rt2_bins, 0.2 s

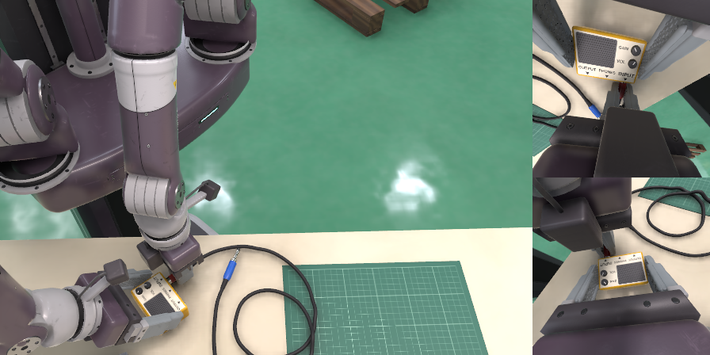R 285 -180 34, 11 72 -68, 99 -14 1, 79. L 268 -119 20, -1 3 -100, -99 14 1, 12. Base. Camera 634 -313 749, -42 46 -78, 73 68 0

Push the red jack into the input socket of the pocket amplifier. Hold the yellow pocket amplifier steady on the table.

0 128 128 128 128 128 128 66 128 127 128 128 128 128 254 128 128 128
